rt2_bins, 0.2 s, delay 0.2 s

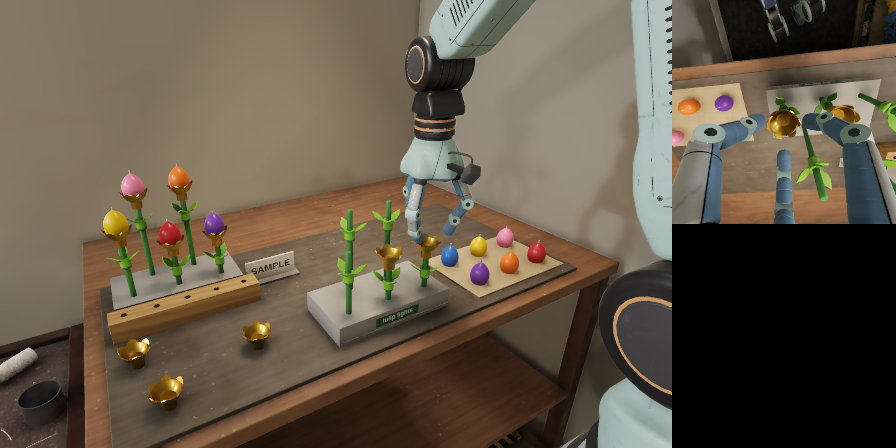R 306 -179 160, 0 -1 -100, 85 52 -1, 49, tips 0 -32 147, 28 16 147, -29 17 146. Base. Camera 31 407 452, 57 -71 -41, -79 -62 -2

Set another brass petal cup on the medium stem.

0 135 154 144 129 128 115 166 128 128 128 128 128 128 128 128 128 128 128 128
